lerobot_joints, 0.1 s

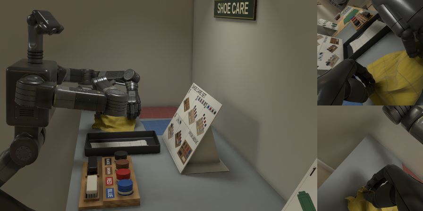R joints 85 -3 -88 104 69 -57 18, 281 220 62, 0 3 -100, -1 100 3, 0, tips 15 40 125, 21 56 126, 4 54 125, -13 49 121, -27 51 110. L joints 70 58 -64 99 110 -74 -58, 442 216 53, 0 -3 -100, 5 100 -3, 0, tips 14 -46 122, 21 -58 125, 4 -59 124, -12 -53 122, -27 -55 109. Torso joints 236. Base. Camera 328 -1640 602, 14 96 -25, 99 -14 0
{"right_j1.pos": 84.7, "right_j2.pos": -2.5, "right_j3.pos": -88.1, "right_j4.pos": 103.7, "right_j5.pos": 68.9, "right_j6.pos": -57.4, "right_j7.pos": 18.1, "right_grip.pos": 0, "right_thumb_x.pos": 14.8, "right_thumb_y.pos": 40.2, "right_thumb_z.pos": 124.6, "right_index_x.pos": 21.0, "right_index_y.pos": 55.7, "right_index_z.pos": 125.7, "right_middle_x.pos": 4.0, "right_middle_y.pos": 54.2, "right_middle_z.pos": 125.3, "right_ring_x.pos": -12.7, "right_ring_y.pos": 48.6, "right_ring_z.pos": 121.4, "right_little_x.pos": -27.2, "right_little_y.pos": 51.0, "right_little_z.pos": 109.5, "left_j1.pos": 69.9, "left_j2.pos": 58.1, "left_j3.pos": -64.1, "left_j4.pos": 99.2, "left_j5.pos": 109.9, "left_j6.pos": -74.2, "left_j7.pos": -58.3, "left_grip.pos": 0, "left_thumb_x.pos": 14.4, "left_thumb_y.pos": -46.4, "left_thumb_z.pos": 121.7, "left_index_x.pos": 20.8, "left_index_y.pos": -58.2, "left_index_z.pos": 125.3, "left_middle_x.pos": 4.2, "left_middle_y.pos": -58.6, "left_middle_z.pos": 124.4, "left_ring_x.pos": -12.4, "left_ring_y.pos": -53.3, "left_ring_z.pos": 121.7, "left_little_x.pos": -27.1, "left_little_y.pos": -55.2, "left_little_z.pos": 109.4, "t1.pos": 236.4, "forward.pos": 0.0, "left.pos": 0.0, "turn_left.pos": 0.0}

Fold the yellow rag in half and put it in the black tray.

{"right_j1.pos": 85.2, "right_j2.pos": -2.0, "right_j3.pos": -87.6, "right_j4.pos": 104.5, "right_j5.pos": 69.5, "right_j6.pos": -57.9, "right_j7.pos": 18.2, "right_grip.pos": 0, "right_thumb_x.pos": 14.9, "right_thumb_y.pos": 41.6, "right_thumb_z.pos": 124.1, "right_index_x.pos": 20.8, "right_index_y.pos": 54.1, "right_index_z.pos": 124.9, "right_middle_x.pos": 4.1, "right_middle_y.pos": 54.0, "right_middle_z.pos": 124.9, "right_ring_x.pos": -12.7, "right_ring_y.pos": 49.0, "right_ring_z.pos": 121.4, "right_little_x.pos": -27.1, "right_little_y.pos": 51.0, "right_little_z.pos": 109.5, "left_j1.pos": 71.0, "left_j2.pos": 57.5, "left_j3.pos": -64.0, "left_j4.pos": 99.4, "left_j5.pos": 109.4, "left_j6.pos": -74.6, "left_j7.pos": -56.6, "left_grip.pos": 0, "left_thumb_x.pos": 16.6, "left_thumb_y.pos": -52.7, "left_thumb_z.pos": 119.1, "left_index_x.pos": 20.5, "left_index_y.pos": -50.7, "left_index_z.pos": 122.5, "left_middle_x.pos": 4.4, "left_middle_y.pos": -56.3, "left_middle_z.pos": 123.4, "left_ring_x.pos": -12.4, "left_ring_y.pos": -53.1, "left_ring_z.pos": 121.7, "left_little_x.pos": -27.5, "left_little_y.pos": -55.7, "left_little_z.pos": 109.4, "t1.pos": 236.4, "forward.pos": 0.0, "left.pos": 0.0, "turn_left.pos": 0.0}
